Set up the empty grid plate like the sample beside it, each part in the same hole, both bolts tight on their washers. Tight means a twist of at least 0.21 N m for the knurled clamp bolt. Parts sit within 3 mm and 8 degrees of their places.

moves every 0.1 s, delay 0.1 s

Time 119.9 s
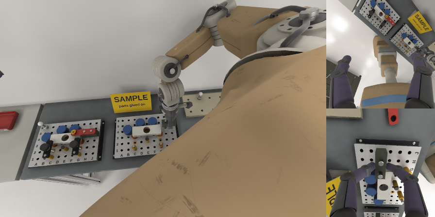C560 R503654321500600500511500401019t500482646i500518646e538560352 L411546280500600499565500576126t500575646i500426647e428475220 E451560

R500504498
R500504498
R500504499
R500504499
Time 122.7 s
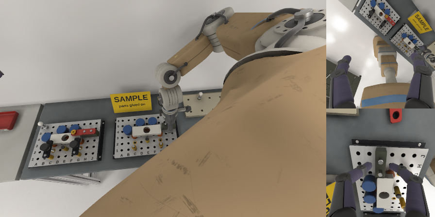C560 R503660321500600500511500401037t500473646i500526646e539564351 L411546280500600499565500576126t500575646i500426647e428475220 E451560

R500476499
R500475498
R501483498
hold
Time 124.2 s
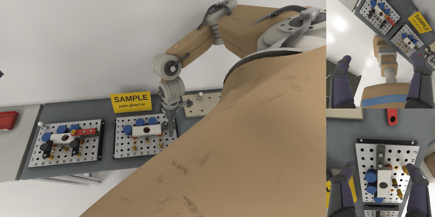C560 R503651321500600500511500401122t500430648i500569648e538559353 L411546280500600499565500576126t500575646i500426647e428475220 E451560

hold
R505498498500499500500t500507500i500494499
R510497498500498500500t500513500i500489500
R513496498500498500500t500512500i500489500
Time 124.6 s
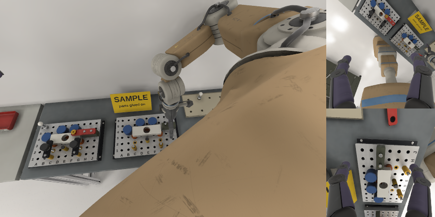C560 R503651321500600500512500401126t500426646i500572647e539559353 L411546280500600499565500576126t500575646i500426647e428475220 E451560

R514497498500498500500t500510500i500489500
R516500498500498500500t500507500i500489500
R518503498500498500500t500505500i500489500
R519505497500497500500t500505500i500489500
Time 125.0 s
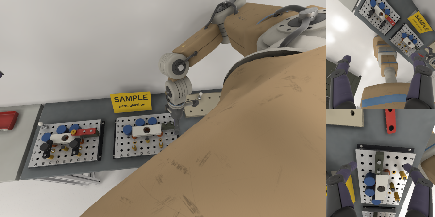C560 R509651321500600500515500401100t500441647i500557647e544559353 L411546280500600499565500576126t500575646i500426647e428475220 E451560

R520507497500497500500t500506499i500489498
R521508497500497500500t500507500i500489494
R521508498500497500500t500508500i500488489
R521509498500497500500t500508499i500487486
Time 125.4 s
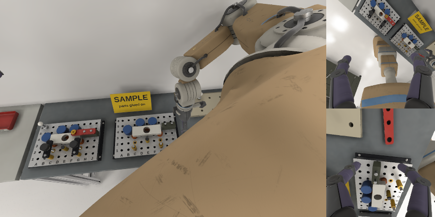C560 R517654321501600500519500402078t500449646i500543645e552559352 L410546280500600499565500576126t500575646i500426647e428475220 E451560

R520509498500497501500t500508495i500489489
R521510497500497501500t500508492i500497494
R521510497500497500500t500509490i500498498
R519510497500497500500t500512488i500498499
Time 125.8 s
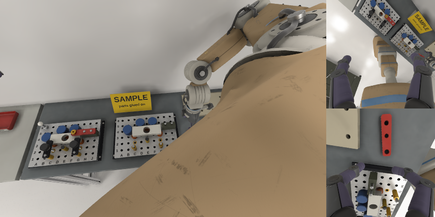C560 R525658320500600500523500403054t500459642i500530631e561558350 L410546280500600499565500576126t500575646i500426647e428475220 E451560

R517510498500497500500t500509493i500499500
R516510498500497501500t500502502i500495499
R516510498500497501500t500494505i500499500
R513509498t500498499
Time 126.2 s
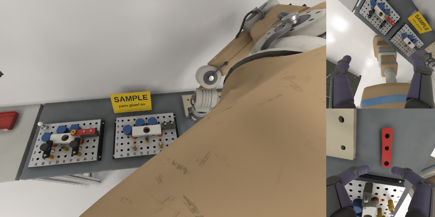C560 R532663320500600500527500404042t500470633i500528631e567558349 L410546280500600499565500576126t500575646i500426647e428475220 E451560

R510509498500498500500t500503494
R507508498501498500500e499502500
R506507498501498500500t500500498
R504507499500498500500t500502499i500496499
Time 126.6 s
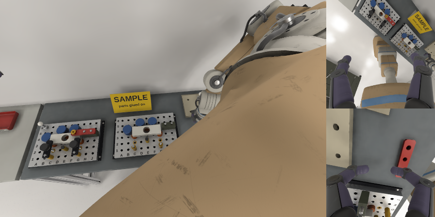C560 R537668320500600500530500405041t500470631i500527630e569558347 L410546280500600499565500576126t500575646i500426647e428475220 E451560

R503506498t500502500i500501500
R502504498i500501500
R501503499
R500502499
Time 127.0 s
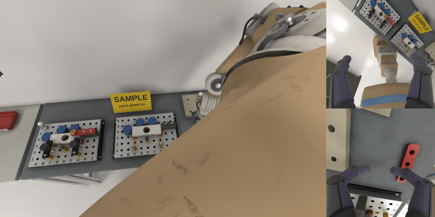C560 R538670320500600500532500405039t500471630i500527630e568560347 L410546280500600499565500576126t500575646i500426647e428475220 E451560

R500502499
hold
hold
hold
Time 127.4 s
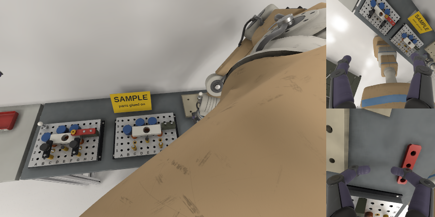C560 R538672320500600500532500405040t500472630i500528630e568560347 L410546280500600499565500576126t500575646i500426647e428475220 E451560

R502491489500501500500
R505485479500503500500
R508487469501505500500
R509494464501505500500
